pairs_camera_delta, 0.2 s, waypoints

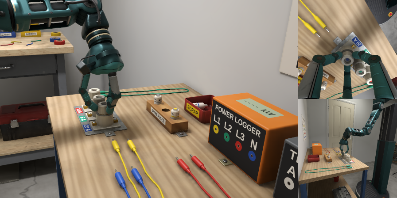R -115 15 752, -3 93 36, -64 -29 71, 31, tips 0 -24 153, 21 12 153, -20 12 154. Base. Camera 347, 3 -93 -36

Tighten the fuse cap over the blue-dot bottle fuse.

position x=+0 y=+0 z=+0 grip=-18 thumb thumb_x=+0 thumb_y=+26 thumb_z=-14 index index_x=-29 index_y=-17 index_z=-20 middle middle_x=+31 middle_y=-18 middle_z=-22
